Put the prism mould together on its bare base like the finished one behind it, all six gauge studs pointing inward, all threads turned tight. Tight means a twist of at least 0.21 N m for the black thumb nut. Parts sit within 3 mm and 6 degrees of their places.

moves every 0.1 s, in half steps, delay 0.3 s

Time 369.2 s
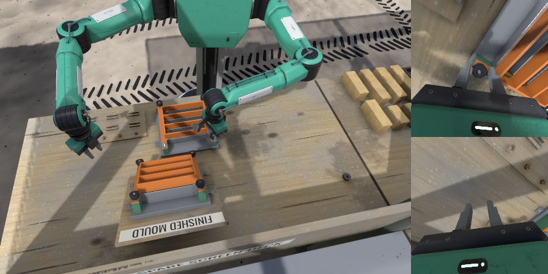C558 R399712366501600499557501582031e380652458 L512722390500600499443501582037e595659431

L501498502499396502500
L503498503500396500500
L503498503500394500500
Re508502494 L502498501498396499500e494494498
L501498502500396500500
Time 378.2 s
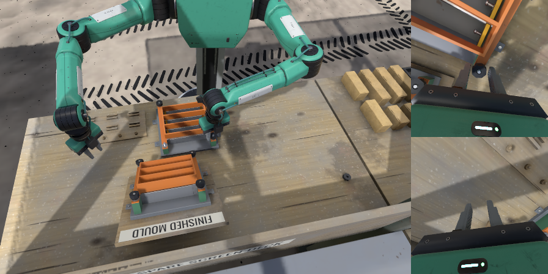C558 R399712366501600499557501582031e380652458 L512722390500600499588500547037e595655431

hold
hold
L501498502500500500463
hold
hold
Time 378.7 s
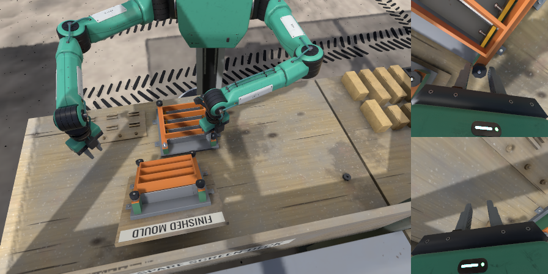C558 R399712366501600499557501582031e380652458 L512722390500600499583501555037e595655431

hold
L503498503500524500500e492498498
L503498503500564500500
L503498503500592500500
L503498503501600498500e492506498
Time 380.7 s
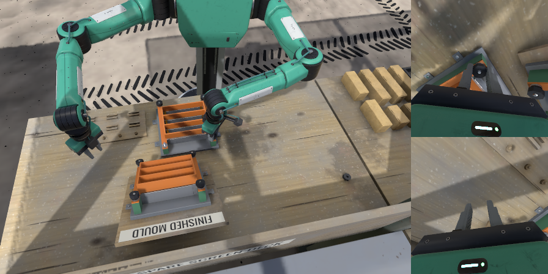C558 R399712366501600499557501582031e380653458 L512722390499600500439499421027e596658431

L501498502500600500500
L501498502500576500500
L501498502500538500500
hold
hold
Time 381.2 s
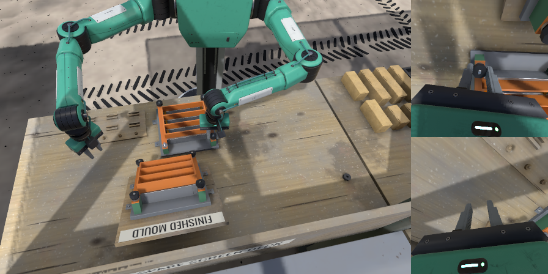C558 R399712366501600499557501582031e380653458 L512722390499600499400499501027e596661431

L501498502500504500510
hold
hold
hold
Re506504493 Le494478498
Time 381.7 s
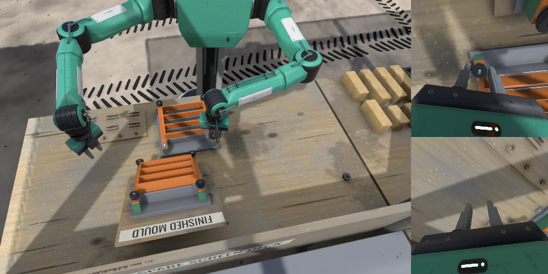C558 R399712366501600499557501582031e380653458 L512722390500600500401500511037e596661431

hold
hold
hold
hold
hold
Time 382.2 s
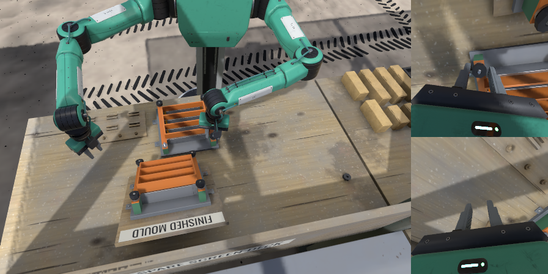C558 R399712366501600499557501582031e380653458 L512722390500600500401500511037e595658431

hold
L504498501
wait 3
L501490502
L501478502
L506466502500498500500
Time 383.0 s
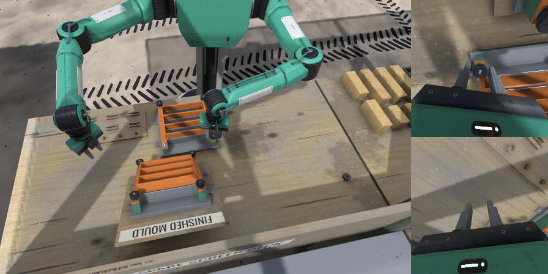C558 R399712366501600499557501582031e380653458 L512722390500600500401500511037e595658431

L514458502500494500515
L542468499500482500500
L574484496500470500500
L597496494500460500500e571498520
L607502495500454500500e576498526
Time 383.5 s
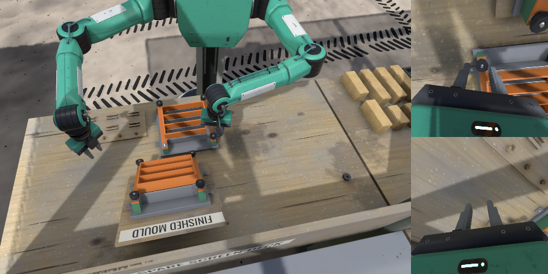C558 R399712366501600499557501582031e380653458 L514715390500600499400500508051e597655431

Re508496494 L610506494500454500500e579502531
L610508494500454500500e576504534
L608508493500454500500e573506537
L608510493500454500500e566506538
L608510493500454500500
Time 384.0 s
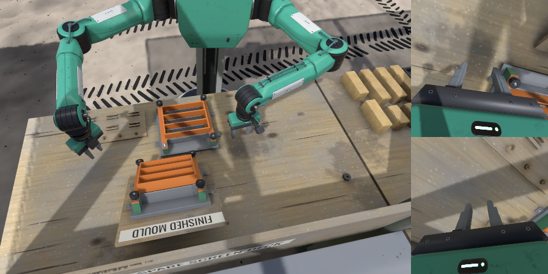C558 R399712366501600499557501582031e380653458 L542715388500600499405499467052e617654438

L610508494500454500500
L610510494500454500500
L608508493500454500500e549504541
L606508493500454500500e541502537
L606508493501454498500e538508536
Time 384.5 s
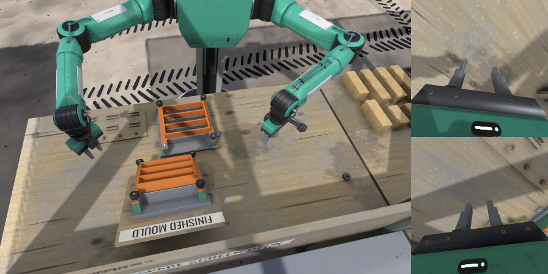C558 R399712366501600499557501582031e380652458 L572718386499600499429499429052e637655450

L608510493501454498500e534506535
L610510494500454500500e533506537
L608506493500454500500e528506533
L605508495500454500500e522508525
L608508493500454500500e518508524
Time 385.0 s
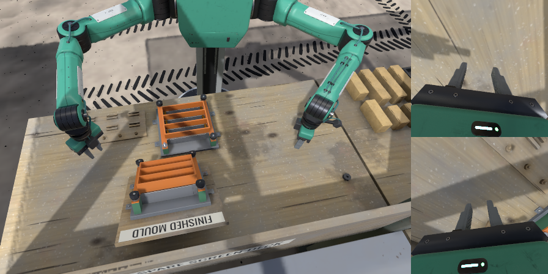C558 R399712366500600499557501582031e380652458 L602721384500600500467500406052e650657462

L608508493498454499500e514504516
L606508493499454498500
L608508493501454498500
L604510494500456500500
L595506494498458499500
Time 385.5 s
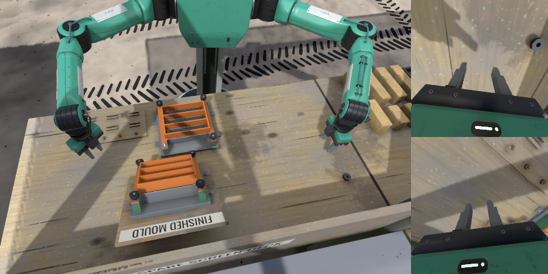C558 R400712366500600499557501582031e380652458 L633724382499600499512499401052e657658471

L570504497498470499500
L542502499500482500500e495500490
L519498499501492498500e493496490
hold
hold
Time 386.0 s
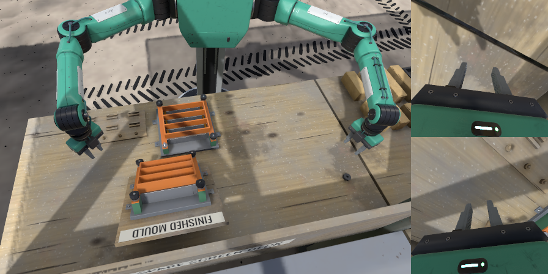C558 R400712366500600499557501582031e380652458 L657726381499600499546500411052e659661474

hold
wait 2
L497498503
L495498503
hold
hold
